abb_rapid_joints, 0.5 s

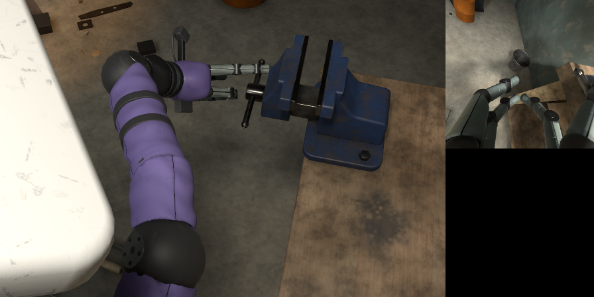R joints -81 62 50 54 -95 68 134, 60 786 854, 49 60 -63, 85 -15 51, 101, tips 18 -8 146, 18 109 123, -18 8 147, -18 -8 147. Torso joints 341. Camera 219 19 1740, -12 57 -81, 98 22 1
MoveAbsJ [-81.2,61.8,50.3,54.3,-95.3,67.5,134.0], vmax, fine, tool0;
g_MoveTo 100.7;
Set_thumb [18.4,-8.1,146.5];
Set_index [18.4,108.5,123.0];
Set_middle [-18.4,8.2,147.0];
Set_ring [-18.4,-8.2,147.0];
Set_torso [341.2];

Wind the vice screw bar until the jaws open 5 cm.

MoveAbsJ [-75.7,59.3,50.2,73.7,-100.7,65.8,149.7], vmax, fine, tool0;
g_MoveTo 86.6;
Set_thumb [18.4,-8.2,146.1];
Set_index [18.4,94.6,135.8];
Set_middle [-18.4,8.0,146.9];
Set_ring [-18.4,-8.0,146.9];
